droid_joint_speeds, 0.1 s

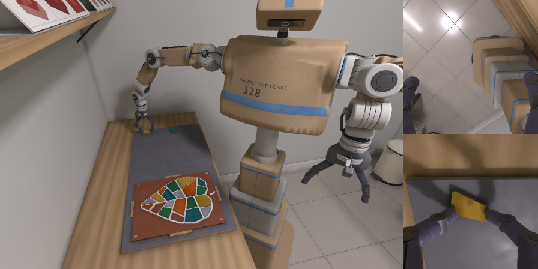R joints 33 91 -118 61 -6 29 -42, 37 -731 38, 0 0 -100, -62 79 0, 34, tips 0 -25 146, 0 26 146. L joints 118 40 -110 124 -77 17 -97, 324 260 285, 0 0 -100, 0 -100 0, 126, tips 0 75 146, 0 -74 147. Torso joints 625. Base. Camera 868 157 753, -72 -42 -55, -49 87 -3

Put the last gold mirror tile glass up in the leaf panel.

[0.00, 0.00, 0.00, -0.01, 0.00, 0.01, 0.00, 0.85, 0.000, 0.000, 0.000, 0.000, -0.010, -0.010, 0.00, -0.01, 0.00, 0.00, 0.00, 0.00, 0.00, 0.00, 0.000, 0.000, 0.000, 0.000, 0.000, 0.000, 0.000, 0.000, 0.000, 0.00]
